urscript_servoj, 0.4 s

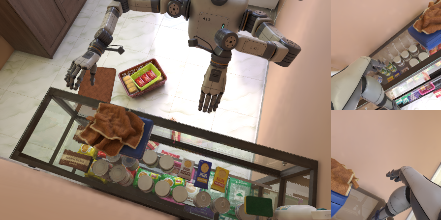R joints 24 86 -16 99 33 -21 55, 560 -435 1131, 75 -7 -65, 65 -10 76, 96, tips 15 -12 123, 21 106 124, 4 106 125, -13 107 122, -28 104 102. L joints 114 25 -76 89 78 -97 61, 489 52 1175, 0 0 -100, -100 0 0, 96, tips 15 12 123, 21 -106 124, 4 -106 125, -13 -107 122, -28 -104 102. Torso joints 555. Camera 911 46 1949, -38 -14 -91, -29 96 -3
servoj([0.4182, 1.4991, -0.2729, 1.7362, 0.5787, -0.3747, 0.9617]) # right
rq_move(0) # right
set_thumb([0.015, -0.012, 0.123]) # right
set_index([0.021, 0.106, 0.124]) # right
set_middle([0.004, 0.106, 0.125]) # right
set_ring([-0.013, 0.107, 0.122]) # right
set_little([-0.028, 0.104, 0.102]) # right
servoj([1.9864, 0.4426, -1.3328, 1.5457, 1.3584, -1.7016, 1.0664]) # left
rq_move(0) # left
set_thumb([0.015, 0.012, 0.123]) # left
set_index([0.021, -0.106, 0.124]) # left
set_middle([0.004, -0.106, 0.125]) # left
set_ring([-0.013, -0.107, 0.122]) # left
set_little([-0.028, -0.104, 0.102]) # left
set_torso([0.555])

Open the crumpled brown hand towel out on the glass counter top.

servoj([0.5605, 1.4717, -0.3621, 1.7623, 0.5725, -0.4464, 0.9405]) # right
servoj([1.9918, 0.4390, -1.3305, 1.5376, 1.3615, -1.7050, 1.0615]) # left
set_torso([0.552])
